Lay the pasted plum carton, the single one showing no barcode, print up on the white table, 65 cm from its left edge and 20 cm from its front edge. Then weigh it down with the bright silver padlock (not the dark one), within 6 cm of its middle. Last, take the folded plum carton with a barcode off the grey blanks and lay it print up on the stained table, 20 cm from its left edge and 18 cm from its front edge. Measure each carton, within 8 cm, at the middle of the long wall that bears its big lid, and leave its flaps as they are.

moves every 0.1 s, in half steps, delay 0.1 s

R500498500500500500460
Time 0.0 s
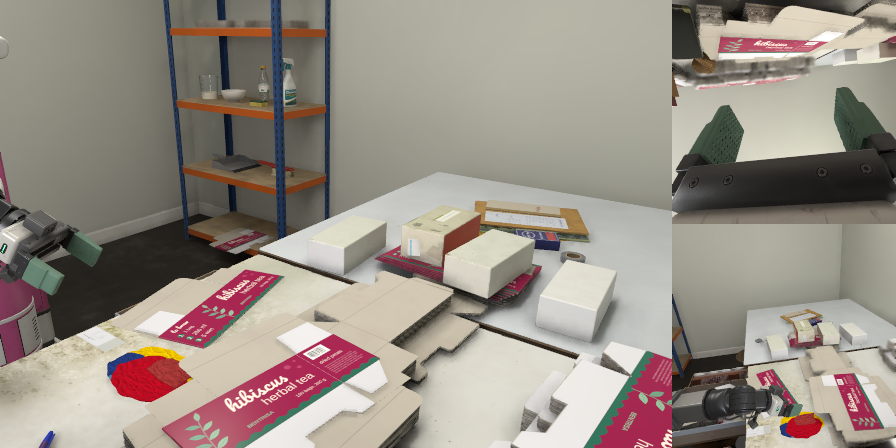C520 R398589442583555489514499599094e343567467

R501502510492496505460
R504506524481490512460
R506512544467482519480
R507514556455476526500
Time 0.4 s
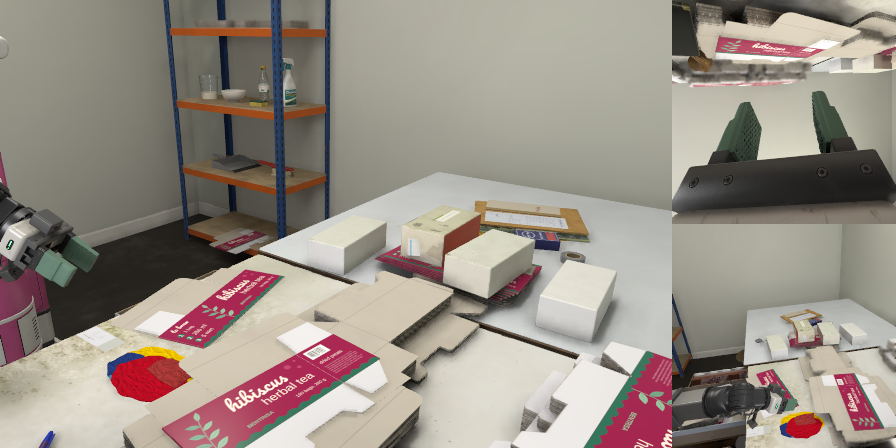C520 R399591448578561487505516599039e345566472

R507518565449470532500
R507518568446468535500
R508518571444468533500
R510518572444468533500
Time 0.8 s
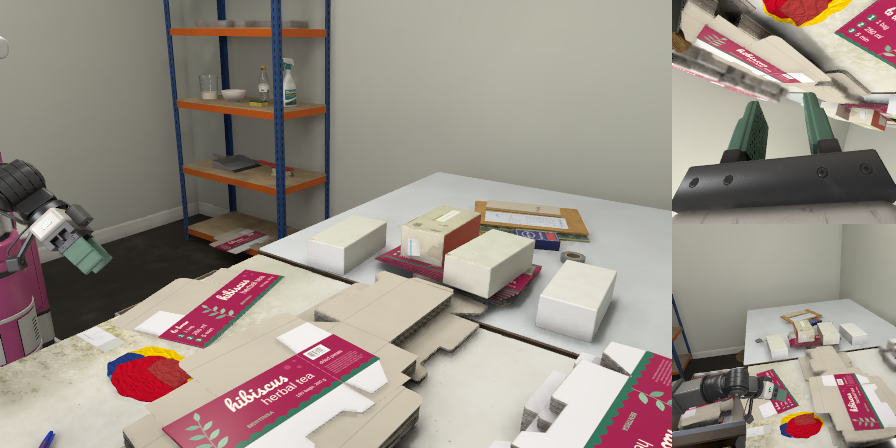C520 R401595461568570479480546587039e350566488

R509518569444468533500
R509516569443468535500
R509516569443468535500
R509516569444468533500
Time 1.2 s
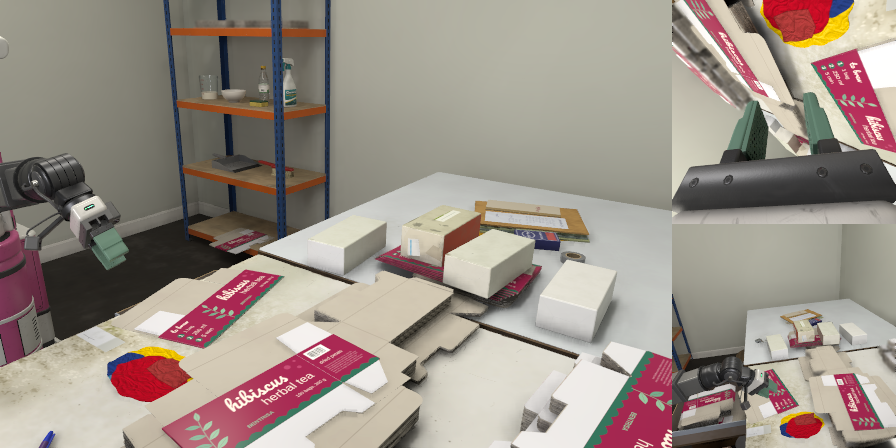C520 R402598475557574463449566555039e355568508

R509516569446468535500
R507516568446468537500
R508518566448468538500
R509520565450468539500
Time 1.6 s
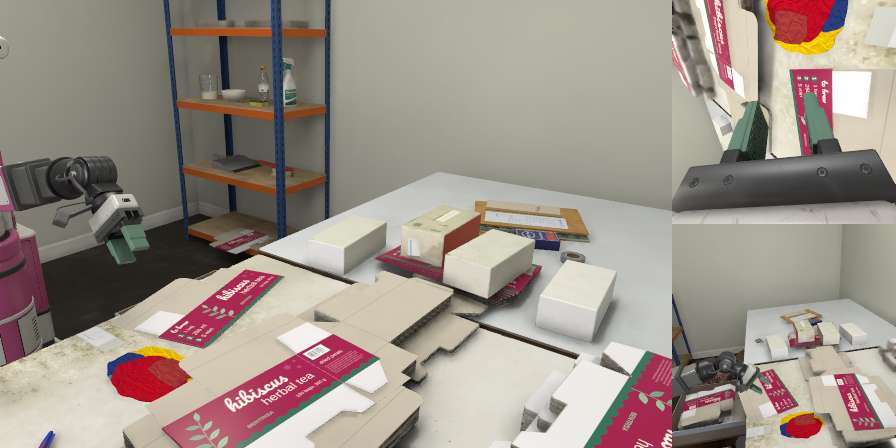C520 R404602489549570448424564515039e359573527

R510520563450468542500
R509522562451470545500
R509522562451470545500
R509520562452468543500
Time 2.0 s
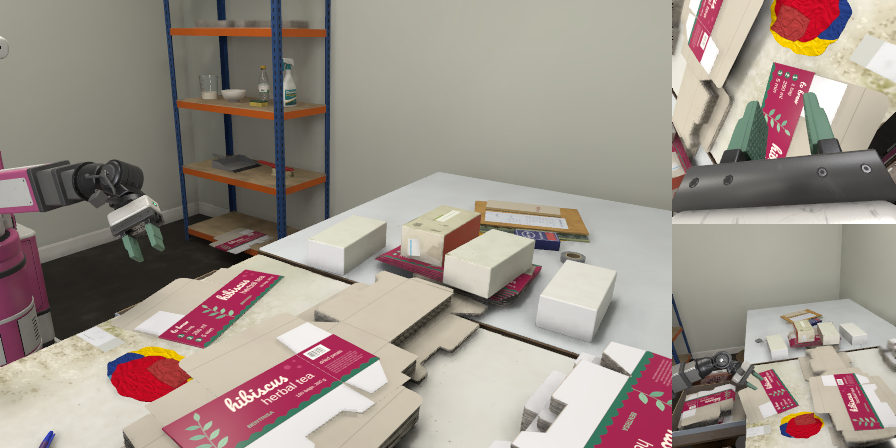C520 R406607502541563434409536478039e363580543

R510520563452468543500
R510520563451468545500
R510520563451468545500
R510518563452468543500
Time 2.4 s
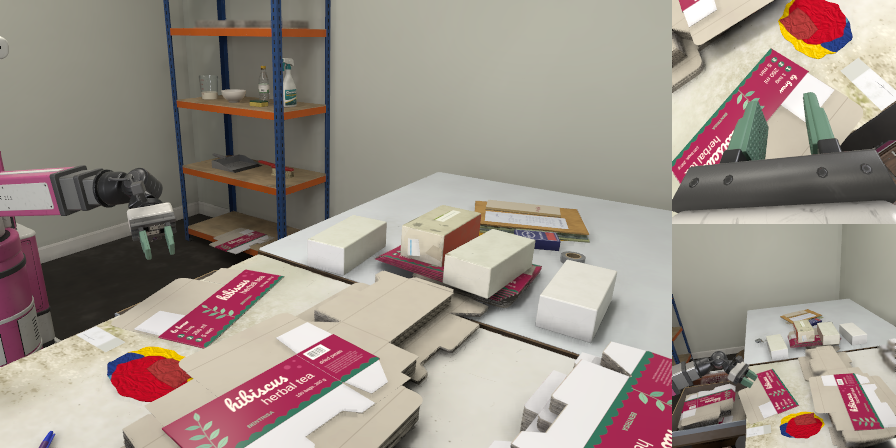C520 R408611515540550423413495451039e364588559

R511520566452470543500
R511520566451470545500
R512520564451468545500
R512520564451468545500
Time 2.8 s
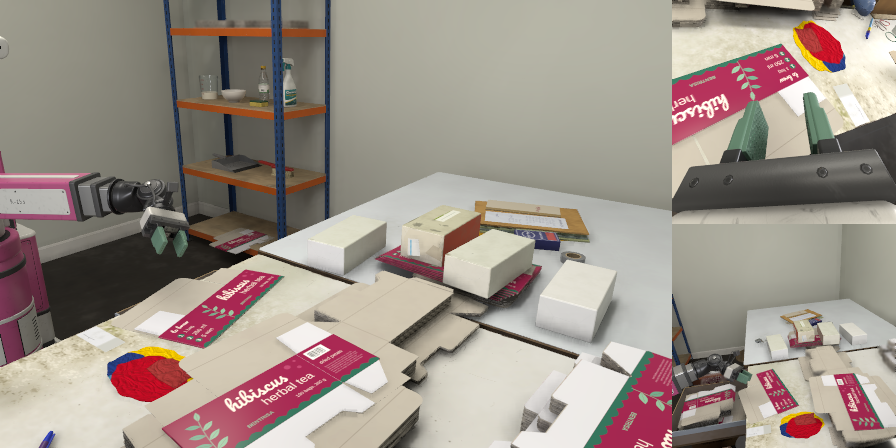C520 R410615528544535418434451443039e364598573

R513522562452470543500
R511526561449474544500
R511530558449476544500
R510532556447478544500
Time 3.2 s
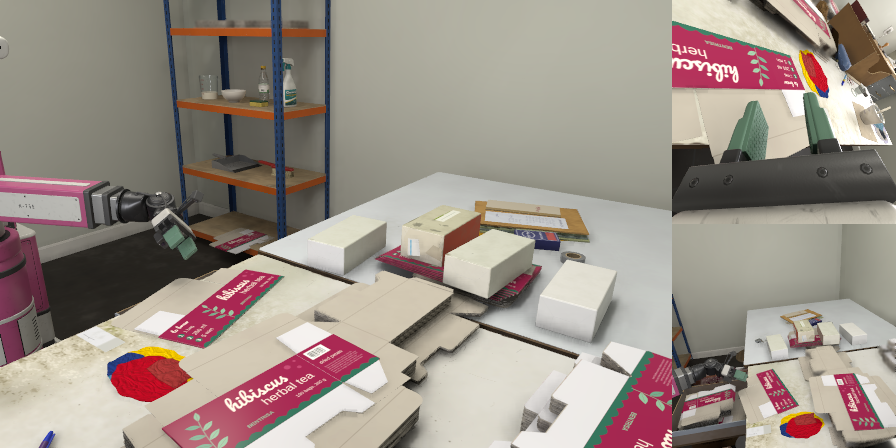C520 R412621541551520417465417458039e362609583

R511534554448478543500
R512534552450478542500
R509530546456482536500
R507522538465486530500
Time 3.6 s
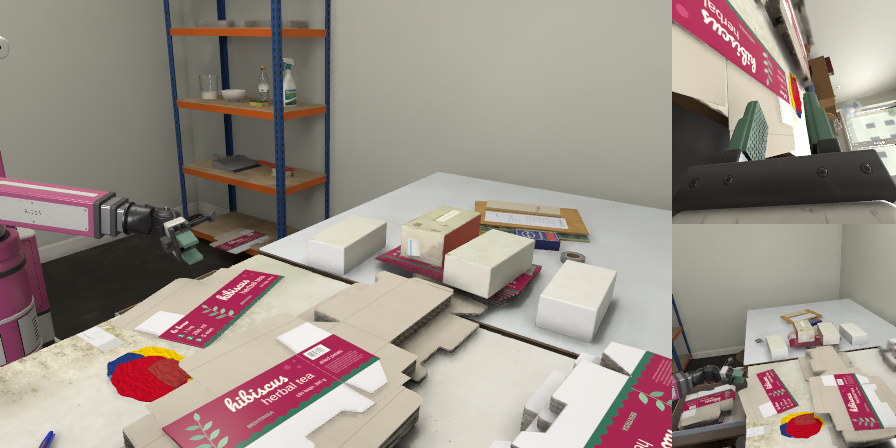C520 R414628553560506420499400491039e361619591

R504514524477492519500
R502506508489496510500
hold
hold
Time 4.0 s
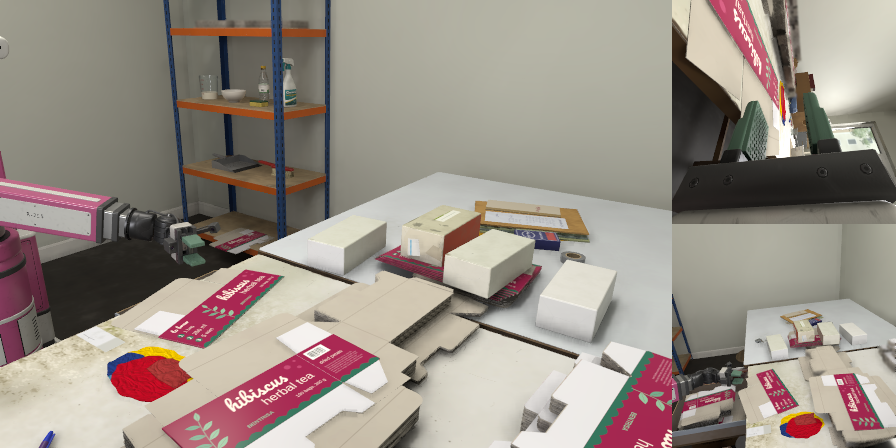C520 R415630555562504422505400499039e360622593

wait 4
R499496497
hold
hold
hold
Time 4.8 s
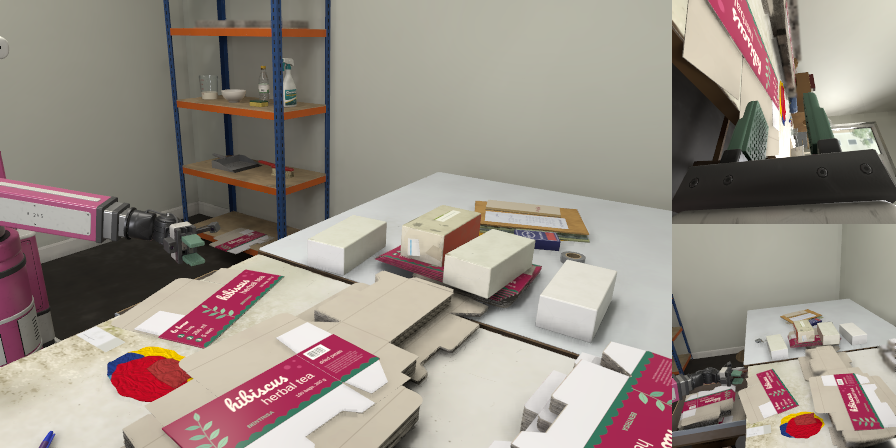C520 R415629555562505422505400498039e360622593

R500520500500500500494
R499544497
R497562493
R493564484500500500494
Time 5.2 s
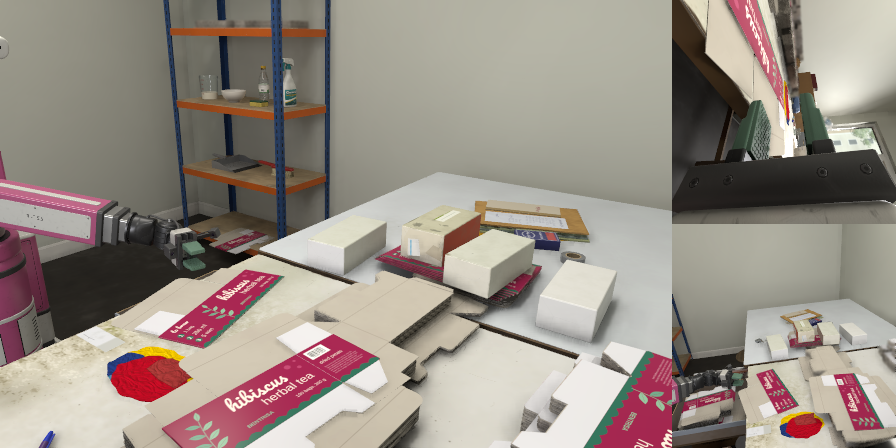C520 R414638554562504422505400499027e360628592

R488550469
R484530457503500499494
R484512454
R485502463500500500494
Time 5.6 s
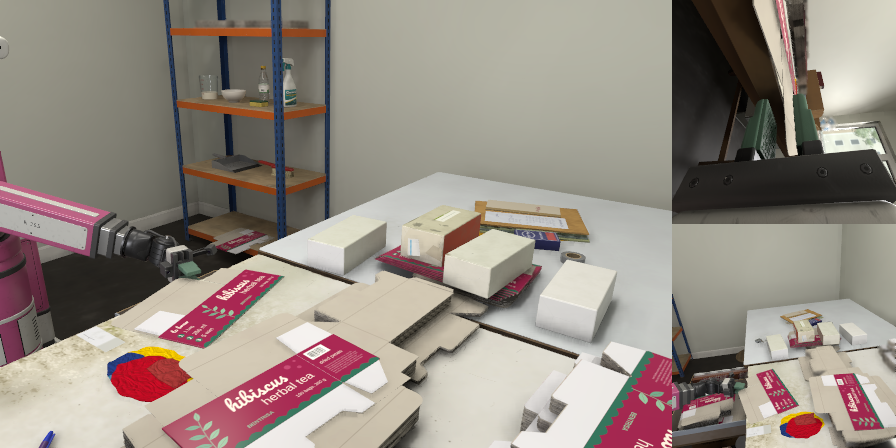C520 R412644546562504422505400498015e358635587

R490498475
R496498488500500500495
R499498494
R499498497501500498497
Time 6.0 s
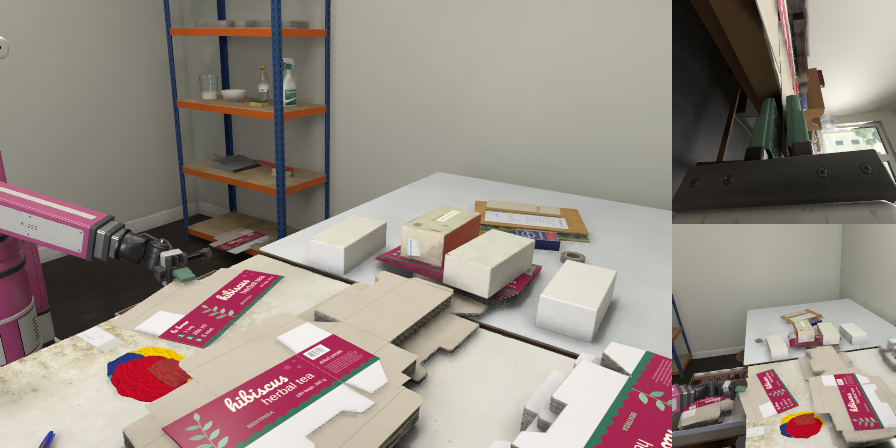C520 R411644544562504422505400498009e356635584

R498496499
R500496500498500499497
hold
hold
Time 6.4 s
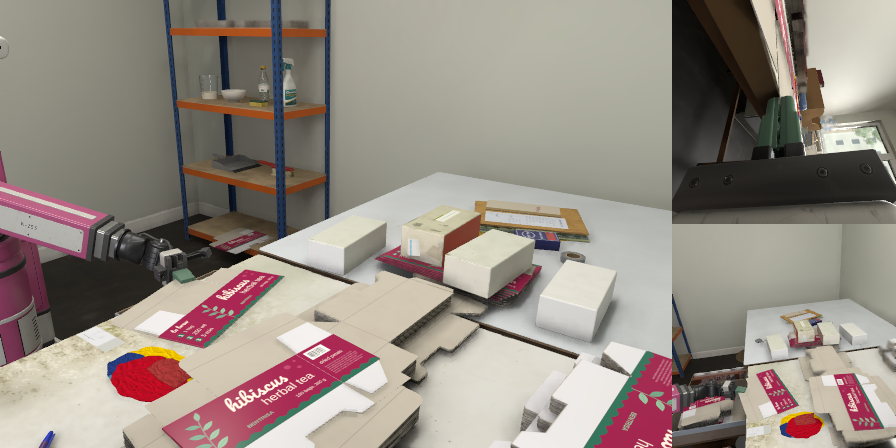C520 R411644544562503422504400499000e356635584

hold
R502482497503500507500
R505464496507500516500
R508444495509500527500
R509434496510500532500
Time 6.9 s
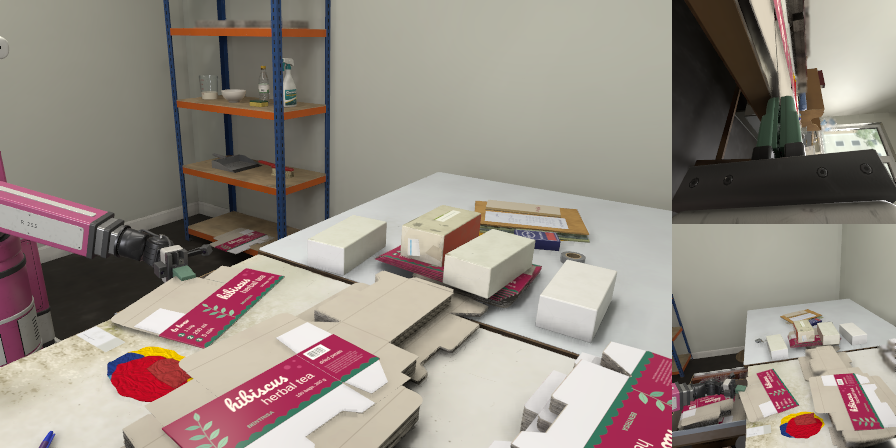C520 R411640543562510422511401496000e357626583

R510428495513500536500
R510426495515500537500
R511428493513500539500
R513432494513500539500
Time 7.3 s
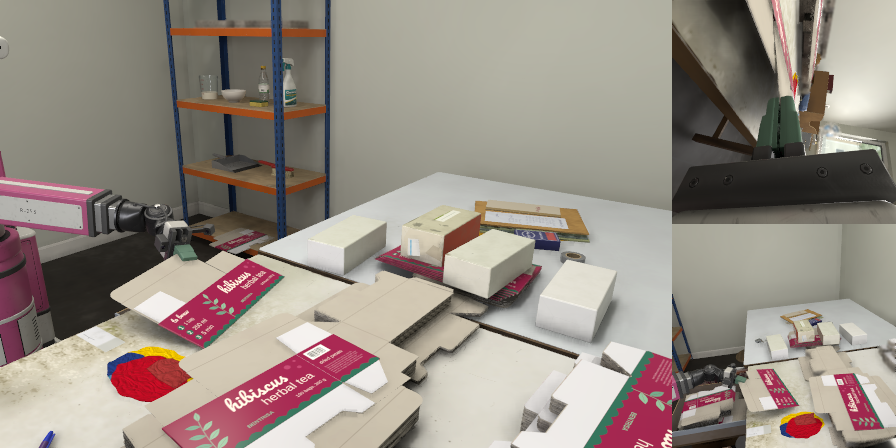C520 R413625543556533424535408486000e362605582

R513436494513500539500
R513438494513500539500
R510442495512500538500
R509446494513500536500
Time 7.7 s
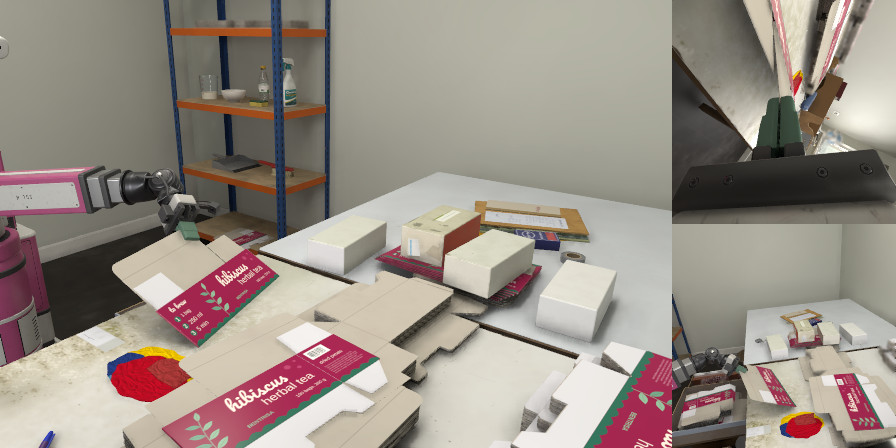C520 R416613542544555429559423477000e371586579

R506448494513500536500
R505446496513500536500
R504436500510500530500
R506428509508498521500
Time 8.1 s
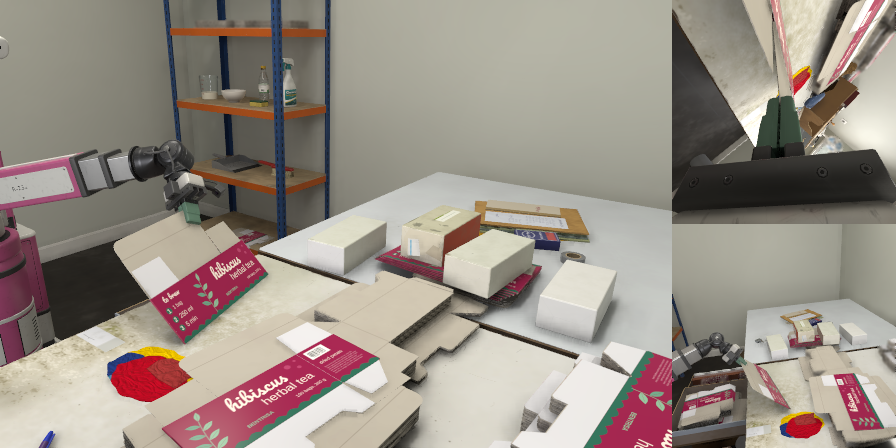C520 R417600542527572436578445471000e380570576

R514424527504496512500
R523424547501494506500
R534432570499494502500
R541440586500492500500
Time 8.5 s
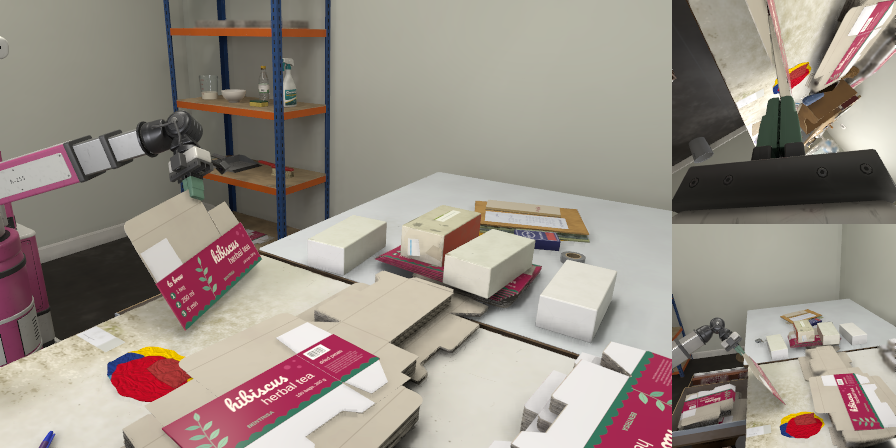C520 R421587549524575438582450472000e386556583

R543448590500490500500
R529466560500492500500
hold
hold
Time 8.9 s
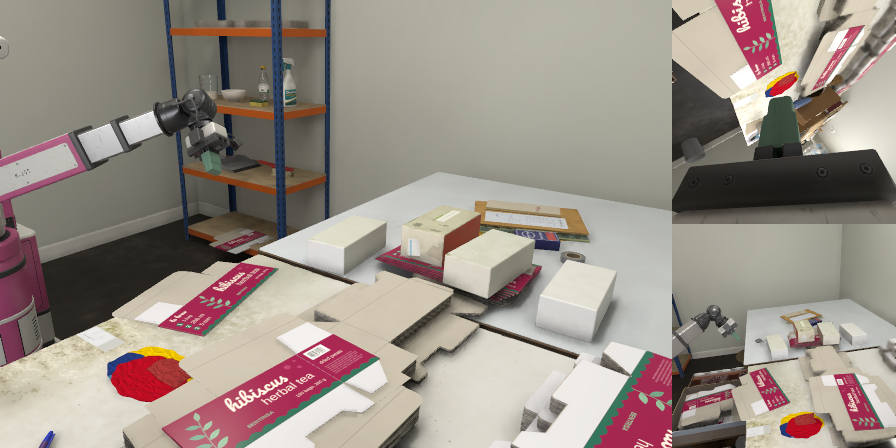C520 R428578564527574439584450477000e391550593

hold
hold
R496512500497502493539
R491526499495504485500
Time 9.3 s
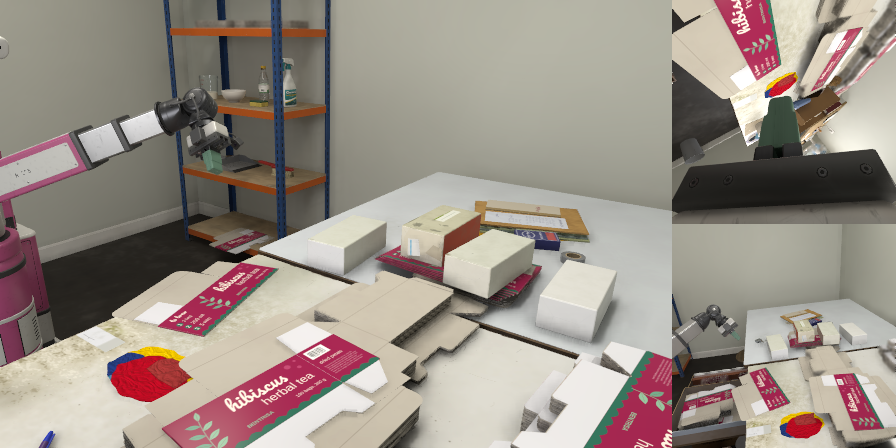C520 R427579564528574439583449477000e390551593

R487542499490504478500
R484552499489506472500
R481560500487508468500
R479562499487508468500
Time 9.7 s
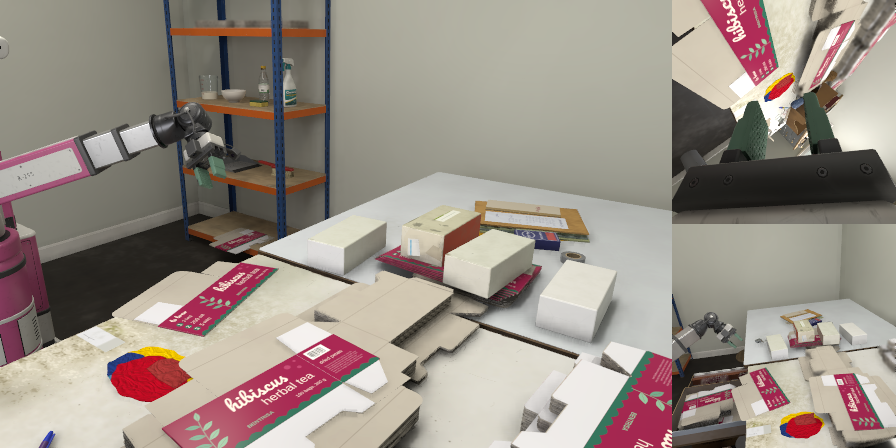C520 R425588564537565433573436478039e382565596

R479562499485506467500
R480562502488506467500
R480562502488508467500
R478560501488508467500
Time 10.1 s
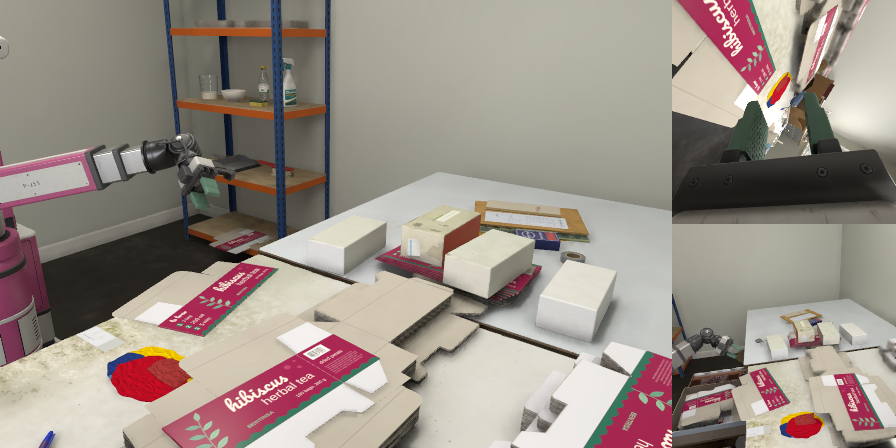C520 R420603564547546424552417482039e373583600

R478560501485508467500
R478562501487508468500
R478562501487508468500
R478560501488508467500
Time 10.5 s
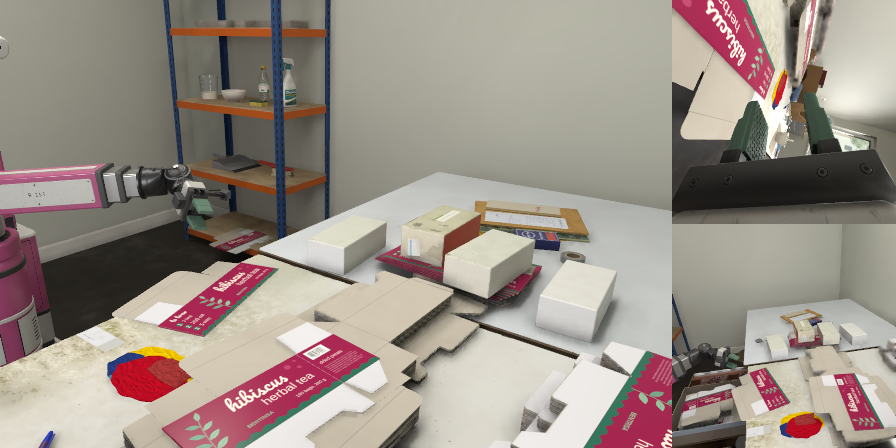C520 R416614564550529418534407488039e366602602

R478558501488506467500
R480556502488506469500
R481548500491506476500
R486536500493506481500
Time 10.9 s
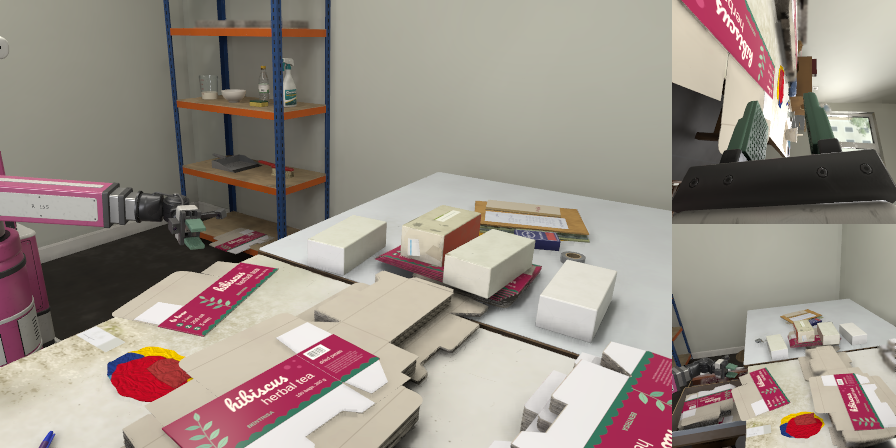C520 R412626565551509414511401496039e362619604

R491518499
R498506499
hold
R501498498501500498500
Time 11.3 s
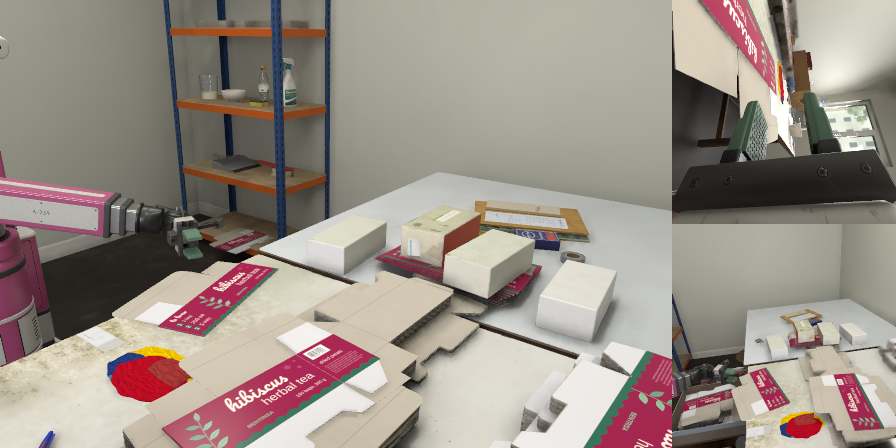C520 R411630565549504413505400499039e362623605

hold
R499498497500500500500
R499510497500500500494
R499532497
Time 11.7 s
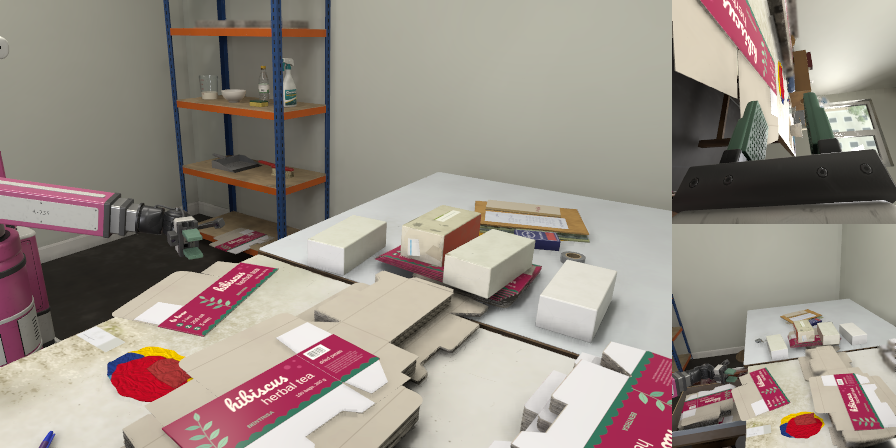C520 R411631565550504413504400498039e362623605

R497552493
R494562487502500501494
R490556475502500501494
R482540461500500500494
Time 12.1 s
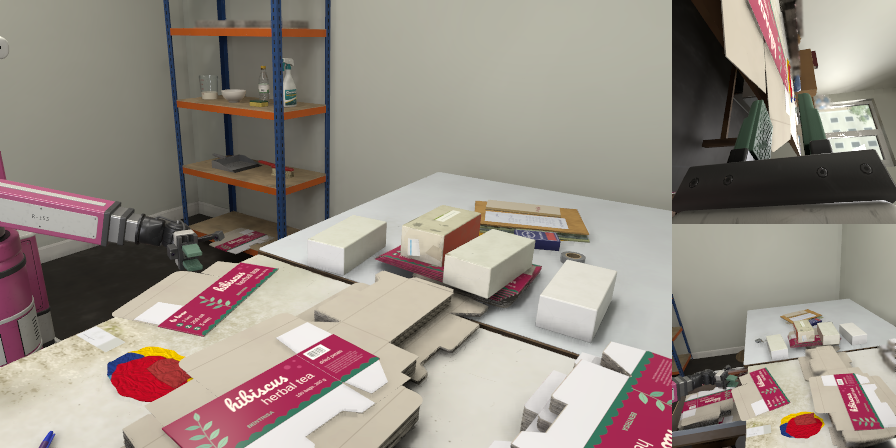C520 R410642562550504413505400498027e361633603

R479520454500500500494
R480506457500500500494
R487500468500500500494
R491498480500500500494
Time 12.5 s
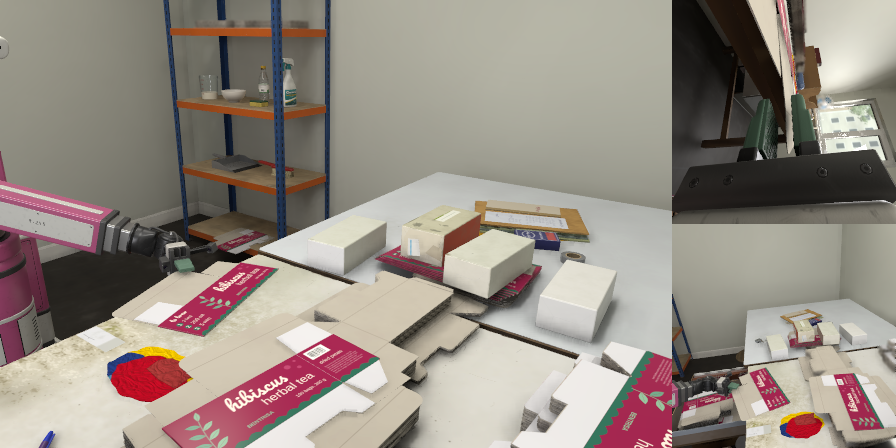C520 R406644554550503413504400499015e358635596

R496498491500500500495
R498496496500500500496
hold
R501496498501500498497
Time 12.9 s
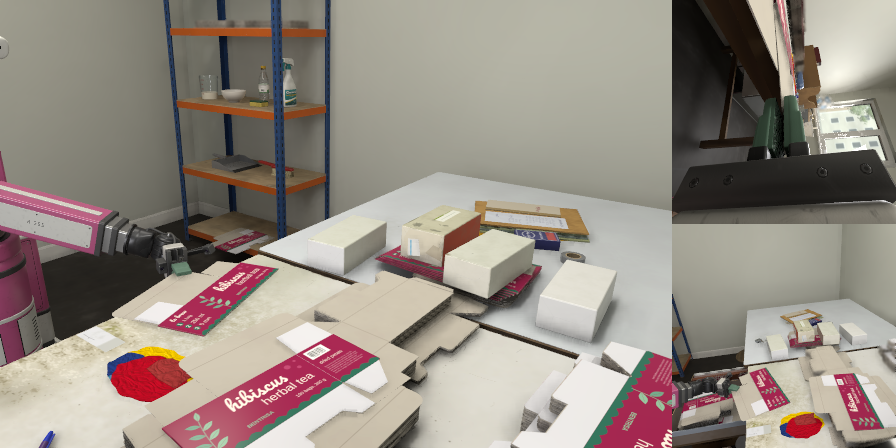C520 R405644553550503413504400499001e357635595

hold
hold
hold
hold
R501482498502500508500
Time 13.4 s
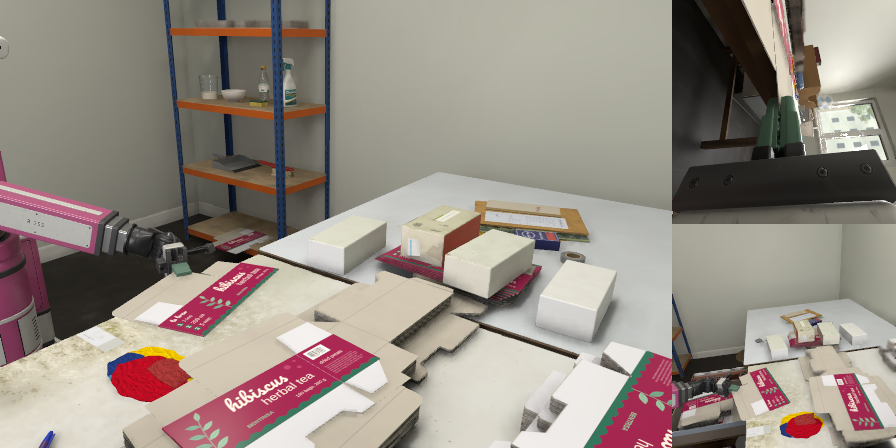C520 R405644553550503413503400499000e357635595

R504464498506500518500
R507444497509500527500
R509434496512500531500
R510426495513500536500
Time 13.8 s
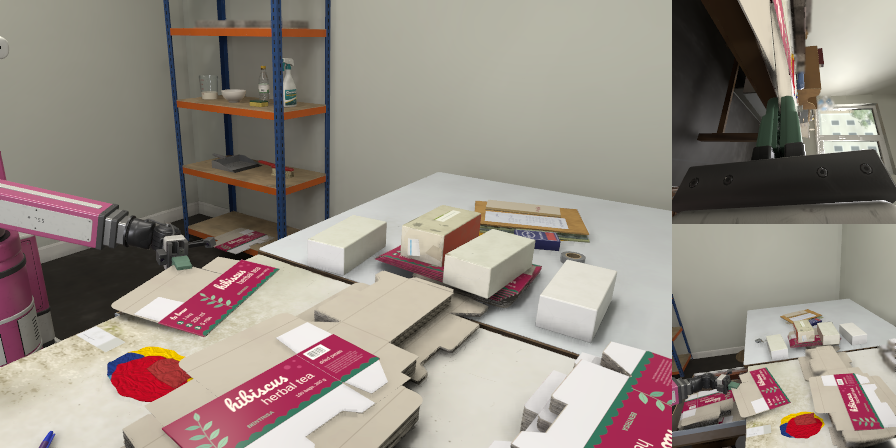C520 R406636553549514414517402494000e359622594

R511426493512500538500
R511428493512500538500
R513432494512500538500
R513434494513500539500
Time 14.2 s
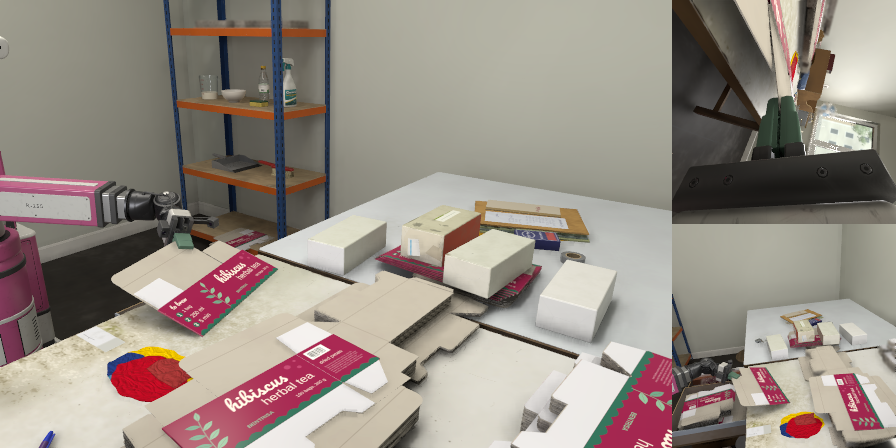C520 R409622552542534416542411485000e364602593

R513438494513500539500
R511442493512500538500
R509444494512500538500
R506446494512500538500
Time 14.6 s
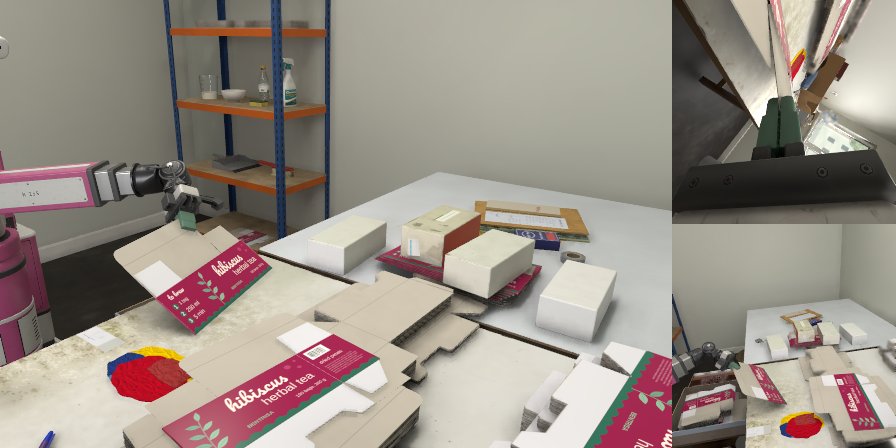C520 R411610551530552420564427477000e373585590

R507444497511500535500
R507436500508500529500
R510428506505498522500
R522424521503496514500
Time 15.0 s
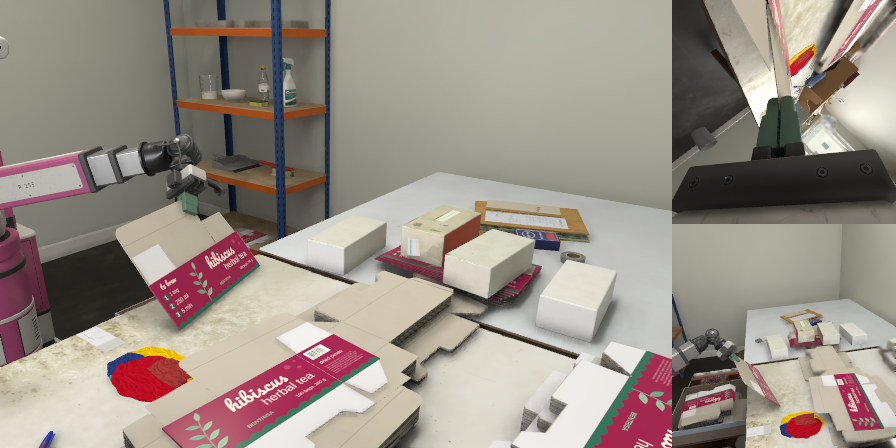C520 R413598551517564425579446472000e381570589

R538424538501494506500
R555430555499490502500
R567438567500488500500
R573444576500486500500
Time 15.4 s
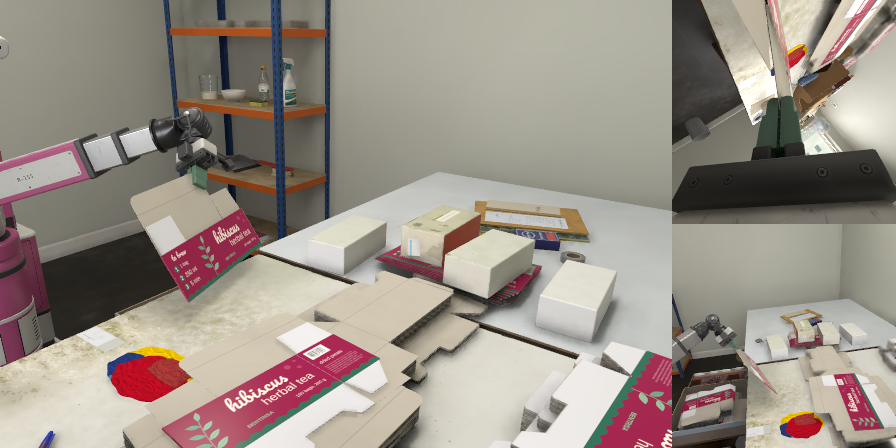C520 R421584560518566427583450476000e390557597

R575446577500486500500
R575450580498484499500
R575454580498484499500
R577466581500486500500
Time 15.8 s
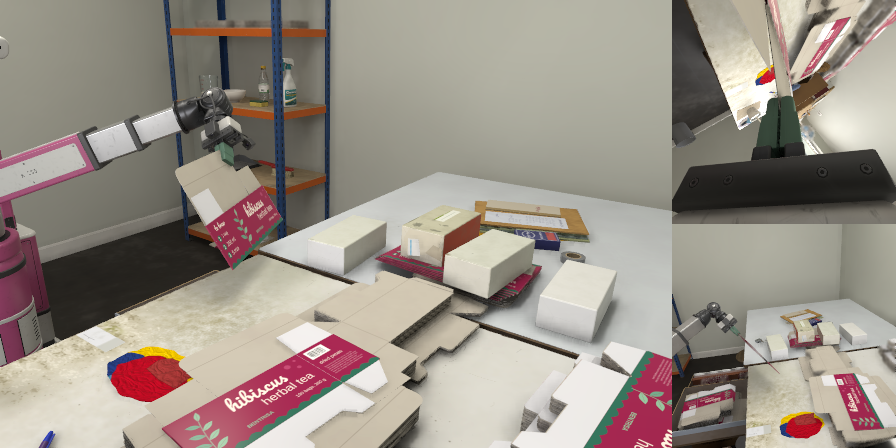C520 R437573577526566429585450485000e402548610

R579476582501486498500
R579486585501486498500
R575492580500486500500
R565496566500488500500
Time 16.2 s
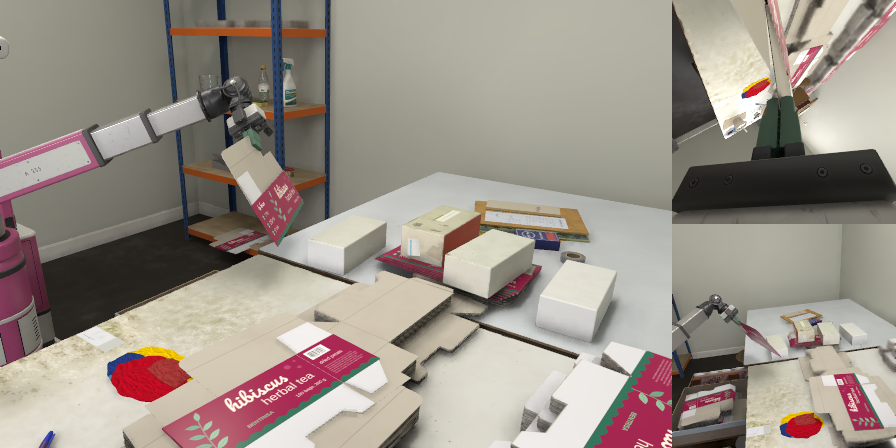C520 R452569594533566432586450493000e415544624

R547498550500492500500
R525498527
R509496508500498500500
hold
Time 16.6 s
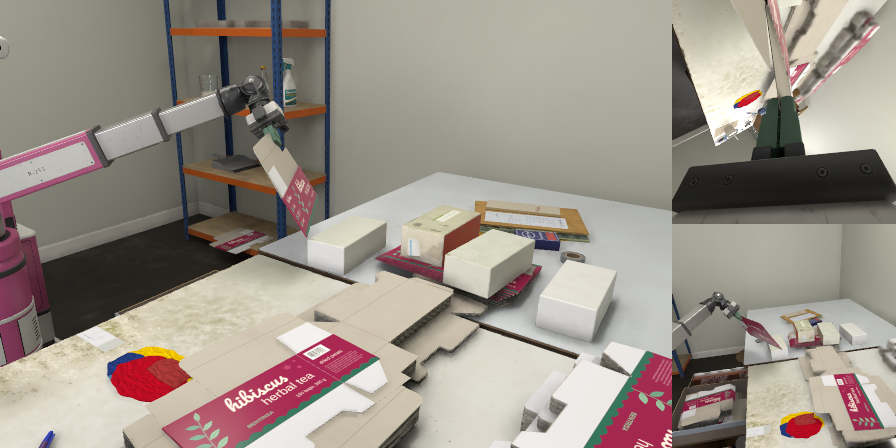C520 R461569603535566433587451497000e420544630

hold
hold
R516494517
R534490536499502497500
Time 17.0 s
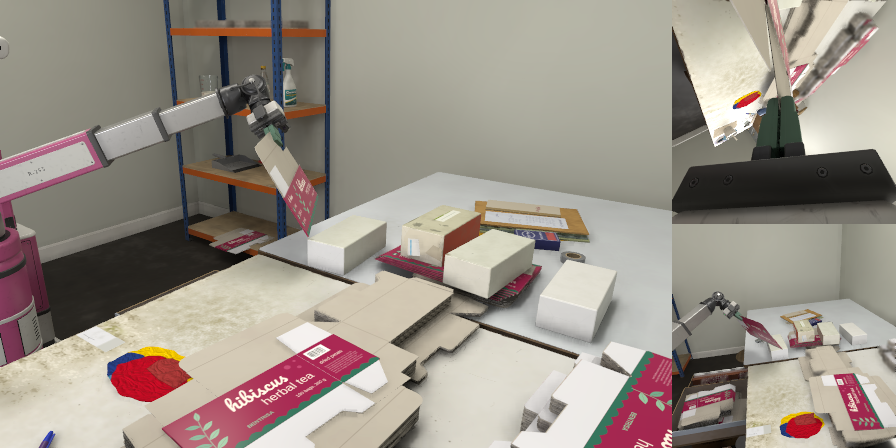C520 R461569603536566434587451498000e421544631

R556486558
R566484572500504500500
R576482582
R579482585500504500500
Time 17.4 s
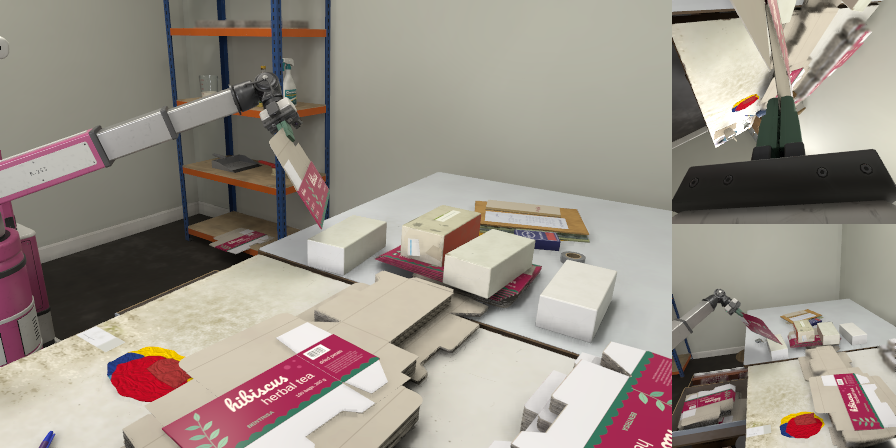C520 R473567616534566433587450496000e435541644

R579482585
R580484587501504498500
R580490587
R581498586500504500500
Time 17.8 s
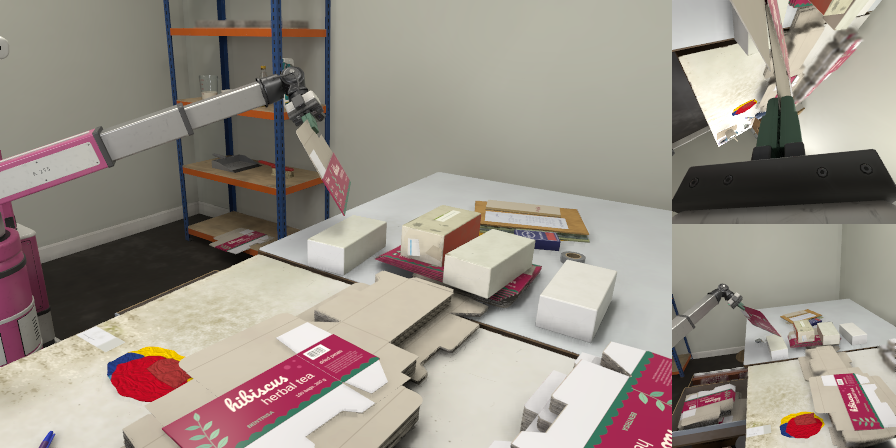C520 R491564636533566432586450493000e452538661

R579504585500504500500
R579510585500504500500
R578512586
R579512585500504500500
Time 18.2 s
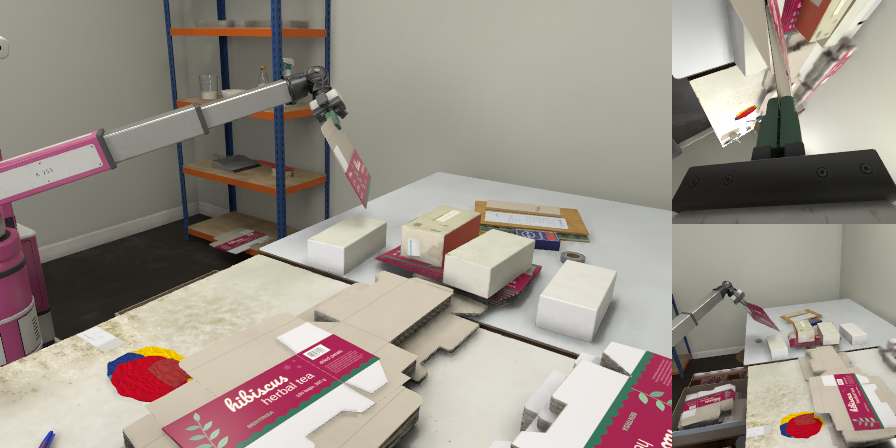C520 R505566652531566431586450491000e470539678

R578514586
R578518586501504498500
R578524583
R578528583500504500500
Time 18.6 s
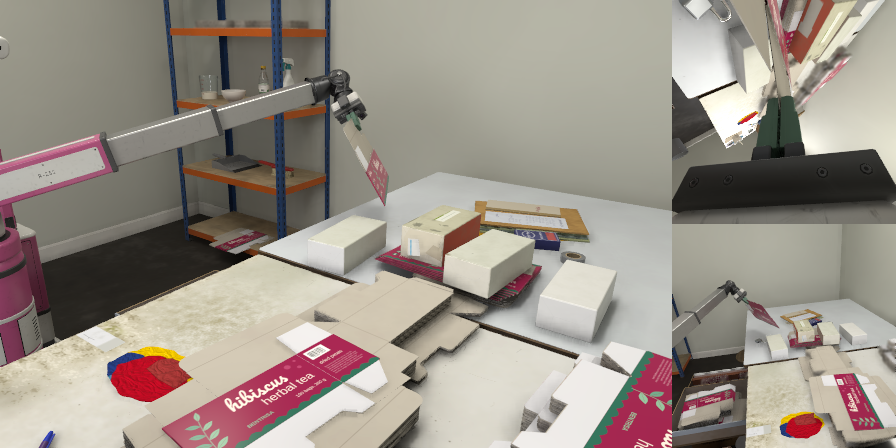C520 R524571672529566430586450489000e487543696

R576534582
R575538580500504500500
R574540579
R573542580501502498500
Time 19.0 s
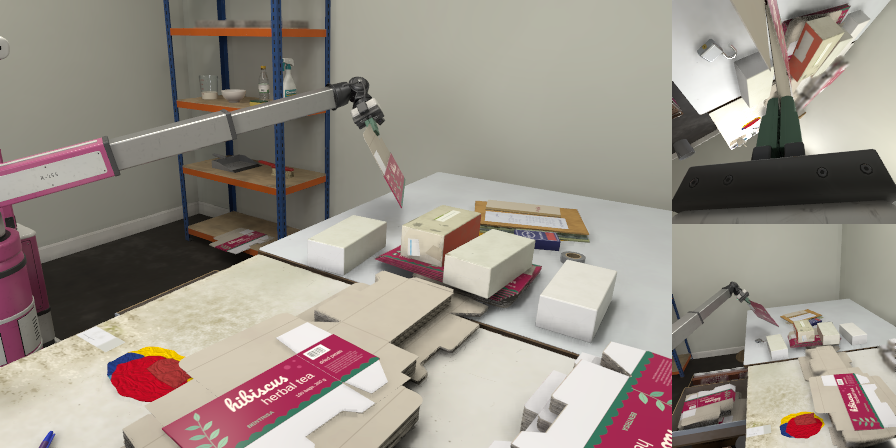C520 R537578687527566430586450487000e503550712

R572546578499502497500
R564550571499504497500
R548558556499504494500
R524570541499502490500
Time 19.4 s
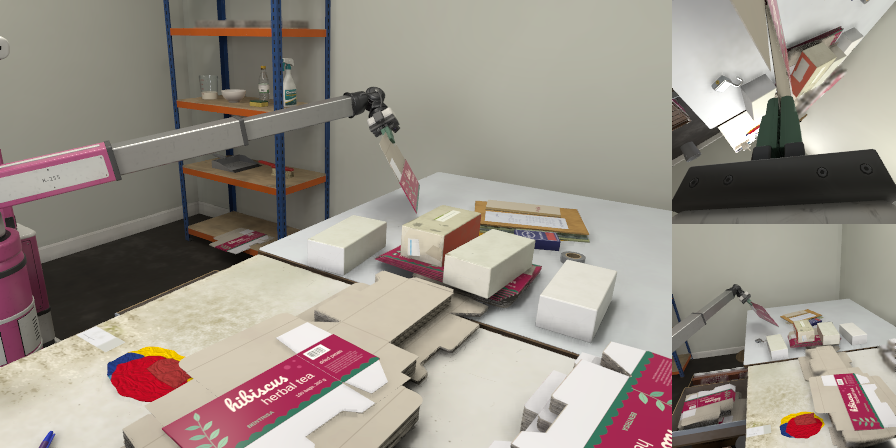C520 R551588702526565429585449485000e517560727

R489572526497500482500
R459568517495500474500
R439562511493500465500
R433554510494500461500
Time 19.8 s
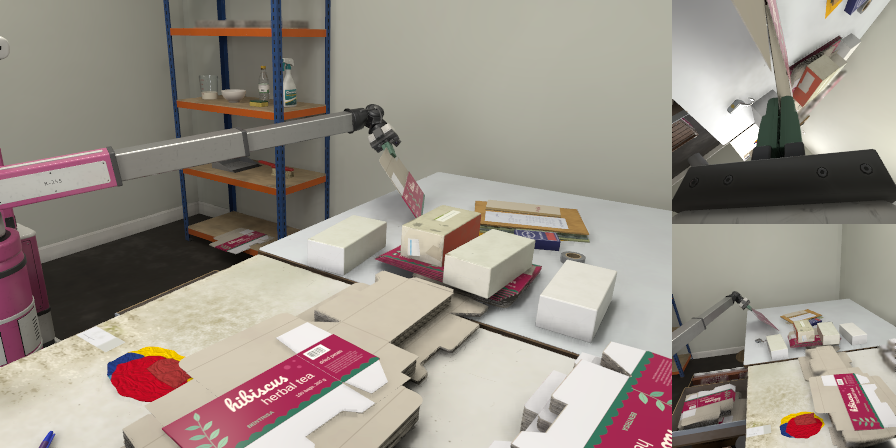C520 R548603708535559427576437486000e506577731

R434554511492498460500
R442554511492498460500
R451558507492500460500
R455558508494500461500
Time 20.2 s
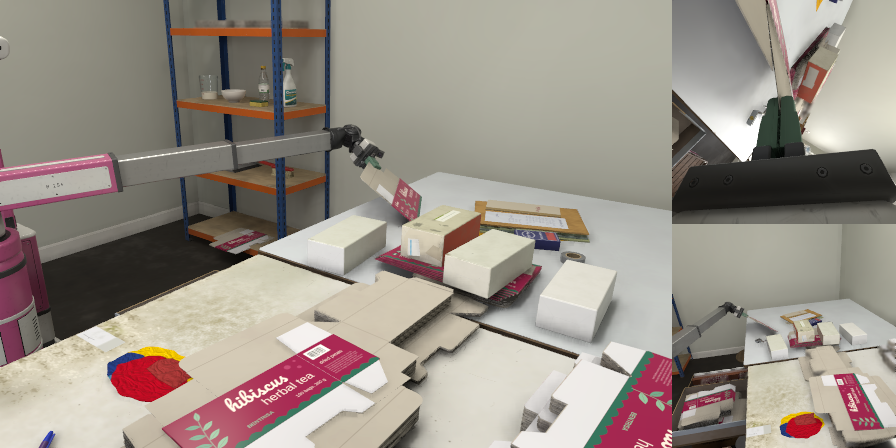C520 R535615710550543425555417490000e487596734

R461562506492500460500
R466562505492500460500
R473566502494500461500
R477564502493500462500
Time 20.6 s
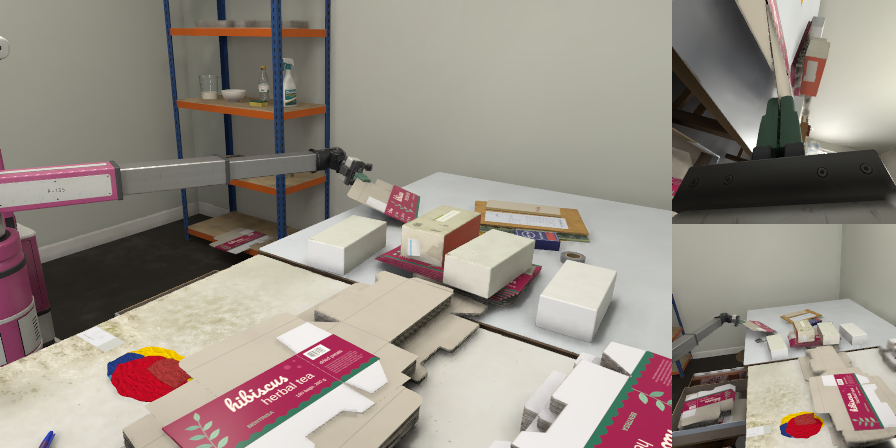C520 R527630712560520423527404495000e477617736

R483560501493500465500
R487554502495500471500
R493540500497500479500
R496530500498500485500
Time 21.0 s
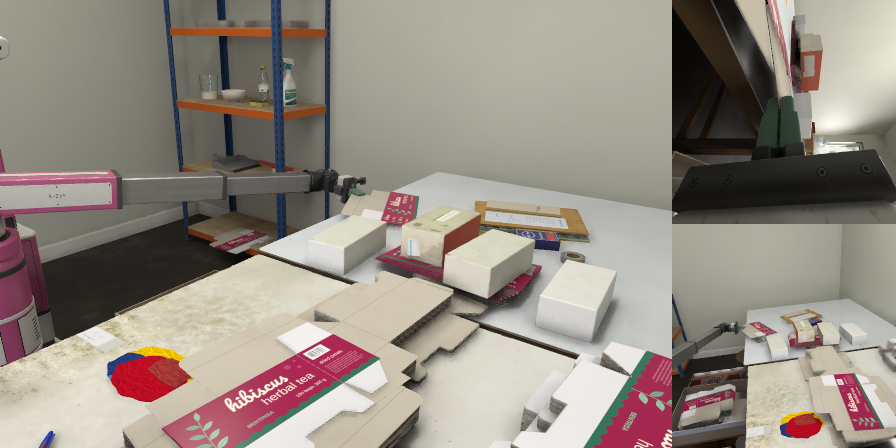C520 R524641712563505422507400499000e473635736

R498514499
hold
hold
R499498497500500500540
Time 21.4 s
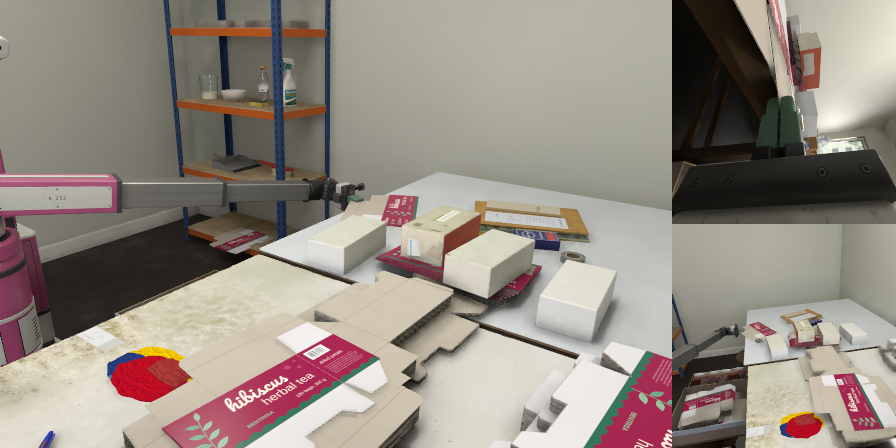C520 R524644712563501422502400500000e473638736

R501498498500502500540
R501498498500502500540
R501498498500500500540
R499498497500500500530
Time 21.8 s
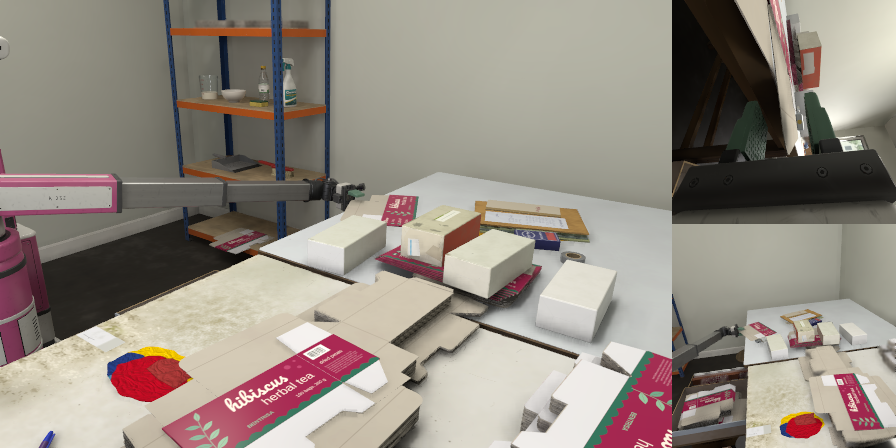C520 R524644712563501422502400500040e473638737

hold
hold
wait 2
R501496503
R502498508
